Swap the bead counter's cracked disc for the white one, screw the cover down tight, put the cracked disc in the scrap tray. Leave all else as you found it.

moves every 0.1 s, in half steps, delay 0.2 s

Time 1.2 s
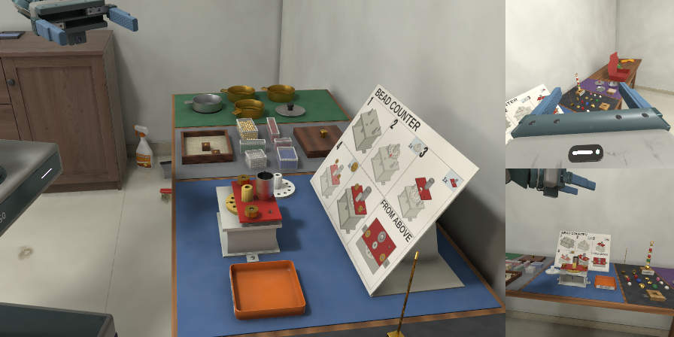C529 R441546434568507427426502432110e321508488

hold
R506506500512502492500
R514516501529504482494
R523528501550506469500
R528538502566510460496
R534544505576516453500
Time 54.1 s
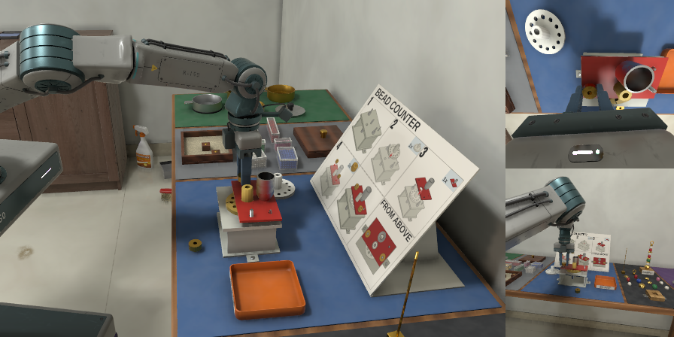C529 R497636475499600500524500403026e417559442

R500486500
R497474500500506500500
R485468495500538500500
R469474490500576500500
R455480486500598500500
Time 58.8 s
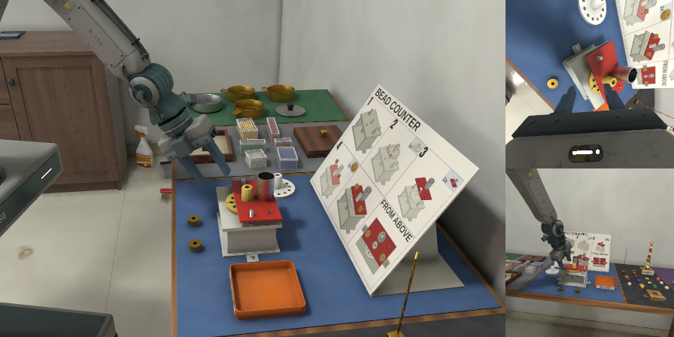C529 R484628465556583495577446465058e388518477

R547482493560568468500
R551482494561564466503
R553486493564562467500e520528415
R551488491564556467500e524536419
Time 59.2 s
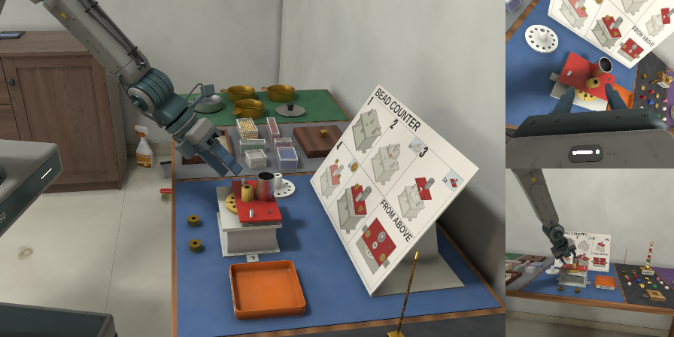C529 R493624464570571493534458416061e390521464

R546492494554544473500e522536429
R533496495541530480500e516534443
R519496497523516487500e509520468
Re504508486
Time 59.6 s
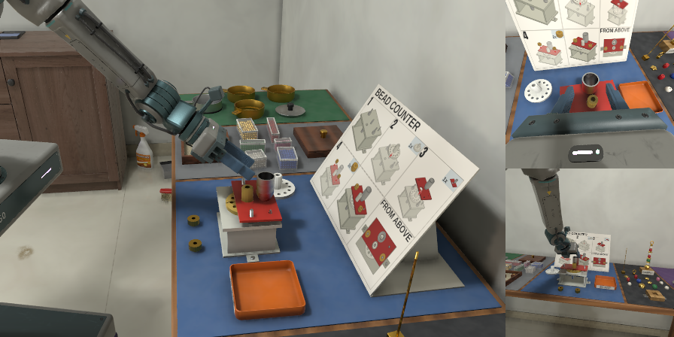C529 R504622462581558491492496400061e394528450

R501498501
hold
hold
hold
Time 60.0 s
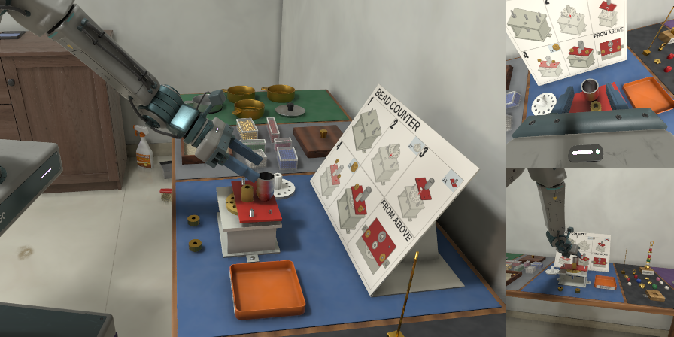C529 R504622462583556492490500401061e394529449

R506508500
R513518499
R521532497
R526540496
R526538496
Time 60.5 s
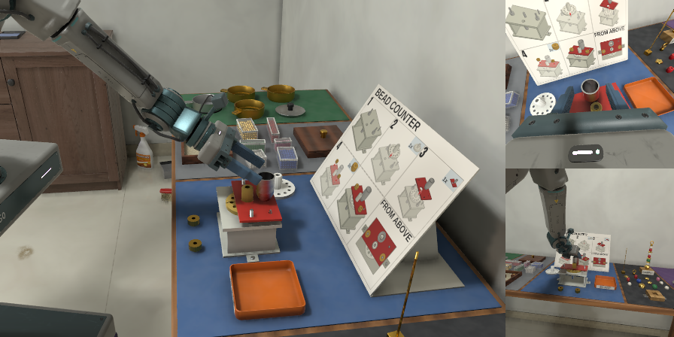C529 R507627461583556492490500401061e397531447

R521530497
R514520498
R510514499
hold
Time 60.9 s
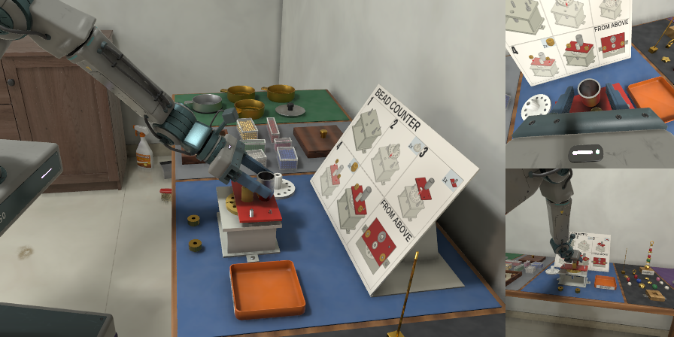C529 R511632461583556492490500401061e403537445

hold
hold
R500500500500500500466
hold
hold
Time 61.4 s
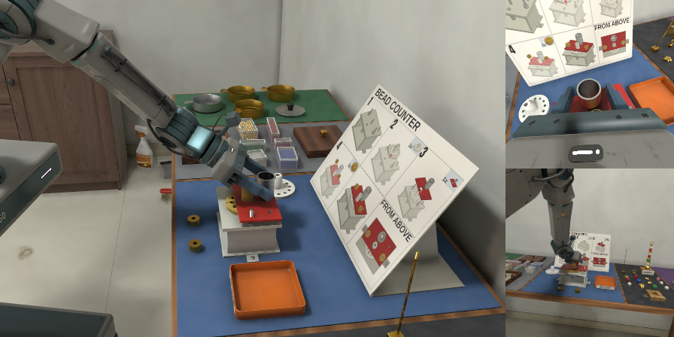C529 R512633461583556492490500401052e404538445

hold
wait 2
R500486500
R500472500
R499456501
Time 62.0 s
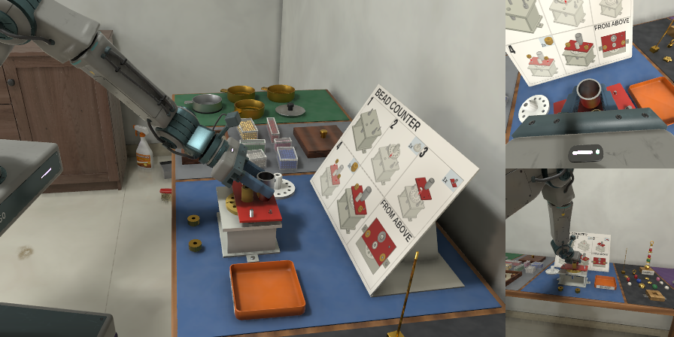C529 R512633461583556492490500401036e403538445

R497448503
R492442510
R483440520500498500500
R461448546500496500500
